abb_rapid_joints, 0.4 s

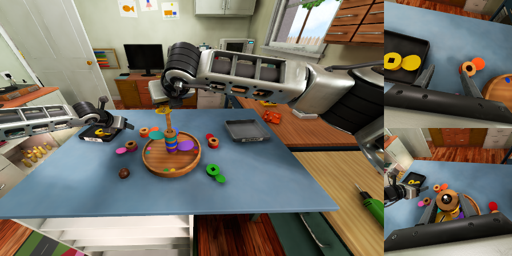R joints 100 4 -84 90 -122 67 59, 510 153 248, 63 43 -64, 56 -83 0, 49. L joints 99 69 -114 95 -118 38 44, 575 401 74, 68 2 -73, 3 -100 0, 63. Torso joints 361. Base. Head 8 36. Camera 127 12 430, 80 11 -59, 14 -99 0
T_ROB_R: MoveAbsJ [99.9,3.6,-84.4,89.6,-121.6,67.0,59.4], vmax, fine, tool0;
T_ROB_R: g_MoveTo 48.9;
T_ROB_L: MoveAbsJ [99.0,69.0,-114.4,94.7,-117.8,37.9,44.2], vmax, fine, tool0;
T_ROB_L: g_MoveTo 62.8;
Set_torso [361.3];
Set_base [0.0,0.0,0.0];
Set_head [8.0,36.1];

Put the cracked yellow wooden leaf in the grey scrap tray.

T_ROB_R: MoveAbsJ [106.0,4.0,-79.5,84.6,-113.7,70.5,53.2], vmax, fine, tool0;
T_ROB_R: g_MoveTo 42.0;
T_ROB_L: MoveAbsJ [97.6,70.0,-112.4,96.2,-131.5,47.5,66.4], vmax, fine, tool0;
